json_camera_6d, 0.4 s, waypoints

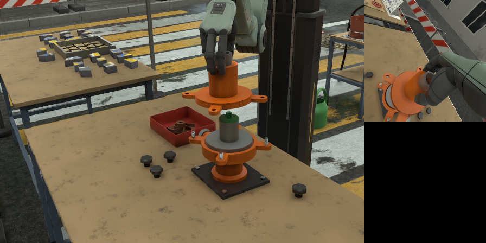R 108 -152 1097, 5 91 41, -41 39 -82, 69, tips 20 12 149, 32 100 150, 8 101 150, -13 51 67. Base. Camera 1440, -5 -91 -41
{"arm": {"position": [0.108, -0.152, 1.097], "rotation": [0.912, 0.130, -0.390, -0.408, 0.392, -0.824], "gripper": 0.069, "thumb": [0.020, 0.012, 0.149], "index": [0.032, 0.100, 0.150], "middle": [0.008, 0.101, 0.150], "ring": [-0.013, 0.051, 0.067]}, "base": [0.000, 0.000, 0.000]}

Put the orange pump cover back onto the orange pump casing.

{"arm": {"position": [0.124, -0.127, 1.096], "rotation": [0.912, 0.126, -0.390, -0.407, 0.389, -0.826], "gripper": 0.055, "thumb": [0.022, 0.051, 0.141], "index": [0.029, 0.080, 0.147], "middle": [0.008, 0.080, 0.145], "ring": [-0.013, 0.051, 0.068]}, "base": [0.000, 0.000, 0.000]}
